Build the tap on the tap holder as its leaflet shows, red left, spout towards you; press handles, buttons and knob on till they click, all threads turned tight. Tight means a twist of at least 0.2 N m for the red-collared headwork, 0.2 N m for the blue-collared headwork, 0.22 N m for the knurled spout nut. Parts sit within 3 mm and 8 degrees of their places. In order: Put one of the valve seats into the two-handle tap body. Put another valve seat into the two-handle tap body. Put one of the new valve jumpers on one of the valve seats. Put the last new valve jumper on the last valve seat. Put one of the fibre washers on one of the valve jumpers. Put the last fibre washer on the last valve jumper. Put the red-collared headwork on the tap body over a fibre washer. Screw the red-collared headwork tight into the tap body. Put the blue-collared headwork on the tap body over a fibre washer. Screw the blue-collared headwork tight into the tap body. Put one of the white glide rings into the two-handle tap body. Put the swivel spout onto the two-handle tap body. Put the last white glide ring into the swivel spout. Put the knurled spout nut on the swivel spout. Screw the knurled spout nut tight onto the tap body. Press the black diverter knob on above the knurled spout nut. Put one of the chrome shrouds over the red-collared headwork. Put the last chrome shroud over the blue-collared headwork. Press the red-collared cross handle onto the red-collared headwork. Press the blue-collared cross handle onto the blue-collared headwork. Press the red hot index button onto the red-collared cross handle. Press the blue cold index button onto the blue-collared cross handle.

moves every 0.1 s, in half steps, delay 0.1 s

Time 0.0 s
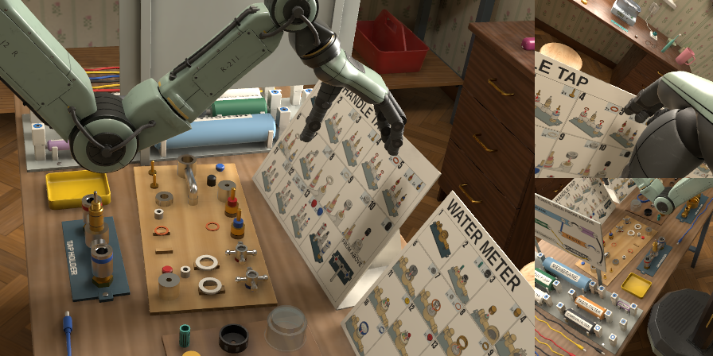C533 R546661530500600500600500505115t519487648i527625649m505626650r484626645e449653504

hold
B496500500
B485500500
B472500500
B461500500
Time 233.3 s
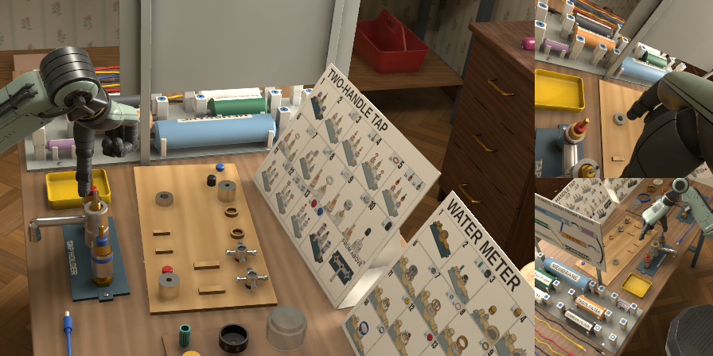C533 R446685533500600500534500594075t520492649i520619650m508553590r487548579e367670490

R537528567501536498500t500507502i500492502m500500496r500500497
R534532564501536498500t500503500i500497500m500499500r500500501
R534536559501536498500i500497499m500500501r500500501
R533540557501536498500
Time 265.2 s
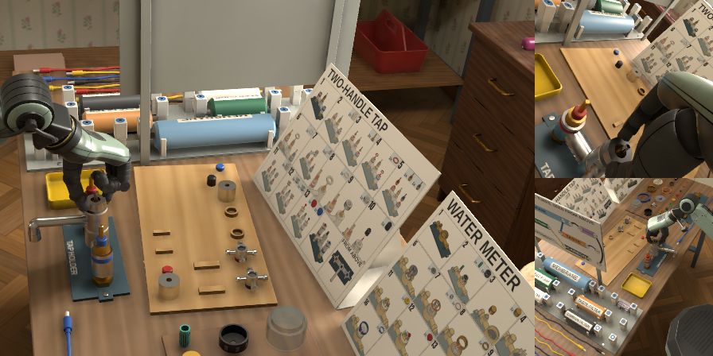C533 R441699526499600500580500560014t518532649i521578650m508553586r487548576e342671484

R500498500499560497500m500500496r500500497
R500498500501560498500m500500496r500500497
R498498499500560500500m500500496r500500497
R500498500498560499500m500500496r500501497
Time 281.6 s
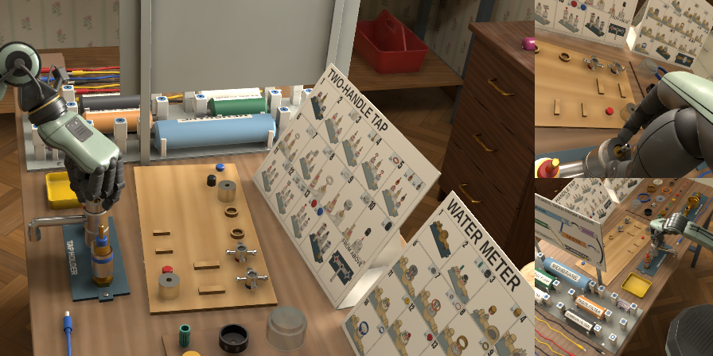C533 R441699526500600501587500451015t519532648i520579650m508554576r487552568e349671486

R501498503497520501500t500499500i500501500
R502500501499468502500
R499500497499442502500t501499500i500501500
R499498497500434500500t501498500i500502500
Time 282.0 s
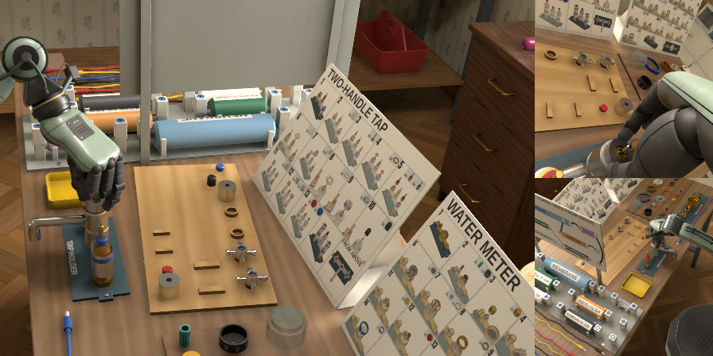C533 R441699526500600499592500461018t519531649i520580650m508554576r487551569e348671485

R500500500502432501500
R500500500500434500500t500499500
R500500500501438498500
R500500500503440499500
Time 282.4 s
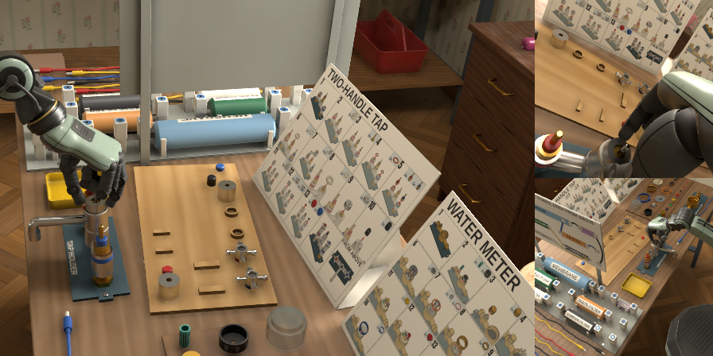C533 R442699526500600499599500510020t519529649i520582650m508554576r487551569e340671482

R500500500503440499500
R500500500501440498500m500499506r500498504
R500500500500440500500i499501500m500500507r500499506
R502500501502442501500m500500507r500499507
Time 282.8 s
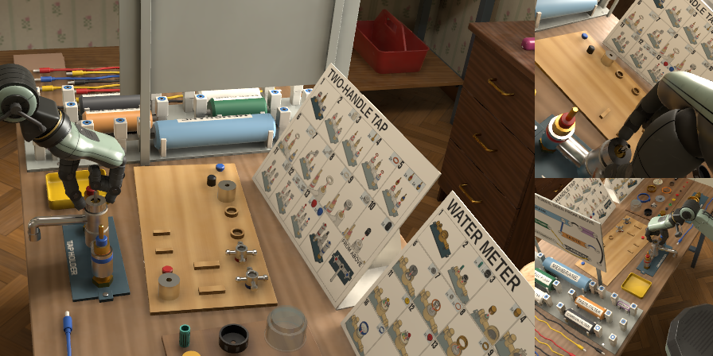C533 R441699526500600499584500554020t519529649i520582650m508553581r487549572e341671484

R500500500502442501500t500503500i500497500m500499509r500499508
R501500498500440500500t501505500i501495500
R501500498499462502500t501500500
R502500501499512502500t500501500i500499500
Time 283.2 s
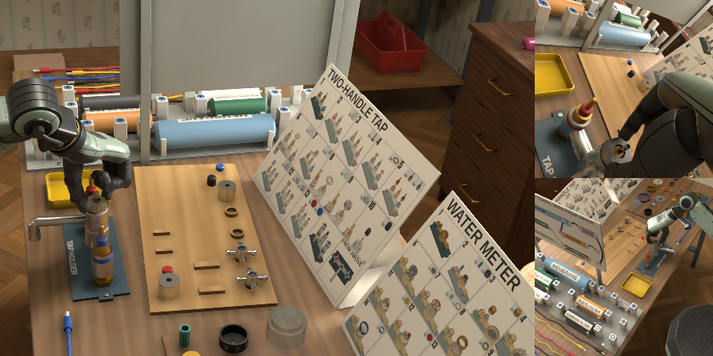C533 R442699526501600500558499581016t519531649i520580650m508552589r487548580e347671486

R499500502499550502500t500505499i500494499m500500499r500500499
R497498501500560500500t501513497i501490497m500500496r500500496
R498498499501560498500t503517496i502485496
R500500500501560498500m500500496r500500496
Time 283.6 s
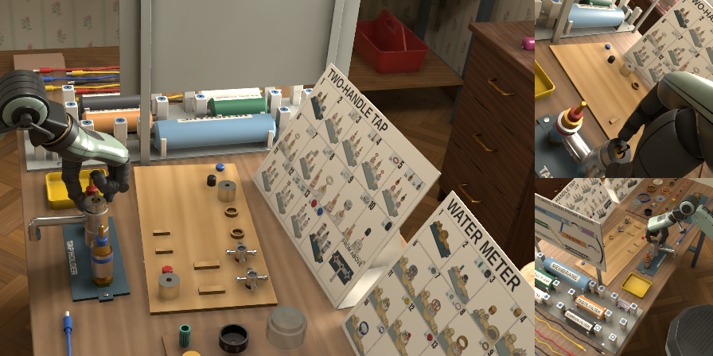C533 R441699526500600500585500552015t518532648i520580650m508552586r487548577e341671484

R500498500500560500500t503516496i502484496m500500496r500500496
R500498500500560500500i502485496m500500496
R499498502501560498500m500500496r500500497
R499498502499562497500t503516496m500500496r500501497
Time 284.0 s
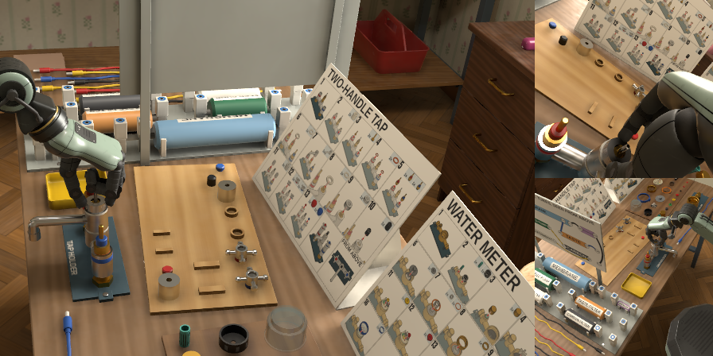C533 R441699526500600500600500509015t518532648i520579650m508552582r487548573e340671481

R500498500498564499500
R499498502500566500500m500500496r500501497
R499498502500568500500t503512497i502488497m500500498
R499498502499566502500t501504499i501496499m500500501r500499500
